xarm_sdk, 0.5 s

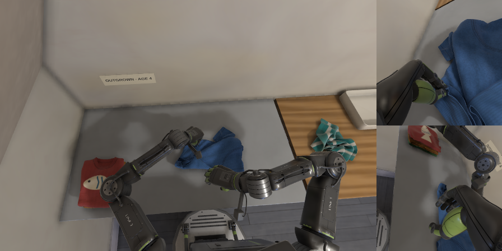R 300 23 159, -2 0 -100, 53 85 -1, 39, tips 15 20 124, 21 74 126, 4 74 125, -12 74 122, -28 76 109. L 529 83 59, 0 0 -100, -67 74 0, 0, tips 15 -38 125, 22 -50 126, 7 -49 126, -13 -47 122, -27 -49 109. Base. Camera 181 147 920, 46 -3 -89, -6 -100 0
right.set_servo_cartesian([300.3, 23.2, 159.2, -179.4, -0.7, 148.2])
right.set_gripper_position(348)
right.move_thumb(15.3, 19.6, 124.3)
right.move_index(20.9, 74.0, 125.5)
right.move_middle(4.1, 73.9, 125.1)
right.move_ring(-12.4, 74.3, 121.8)
right.move_little(-27.5, 76.5, 108.8)
left.set_servo_cartesian([529.0, 82.8, 58.8, 180.0, 0.1, -137.9])
left.set_gripper_position(0)
left.move_thumb(15.2, -38.3, 125.2)
left.move_index(22.3, -49.8, 125.5)
left.move_middle(6.8, -48.5, 126.4)
left.move_ring(-12.7, -47.2, 121.8)
left.move_little(-27.2, -49.2, 109.2)
base.move(0.0, 0.0, 0.0)

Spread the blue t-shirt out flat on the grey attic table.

right.set_servo_cartesian([300.2, 23.3, 159.2, -179.4, -0.7, 148.2])
right.set_gripper_position(347)
right.move_thumb(15.2, 19.7, 124.3)
right.move_middle(4.1, 74.3, 125.1)
right.move_ring(-12.0, 74.4, 122.0)
right.move_little(-27.8, 75.7, 109.1)
left.set_servo_cartesian([533.7, 86.6, 71.6, 180.4, -0.1, -137.9])
left.move_thumb(19.8, -74.1, 106.8)
left.move_index(18.3, -29.6, 115.7)
left.move_middle(4.8, -37.1, 119.6)
left.move_little(-27.1, -49.1, 109.2)
base.move(0.1, -0.1, 0.0)
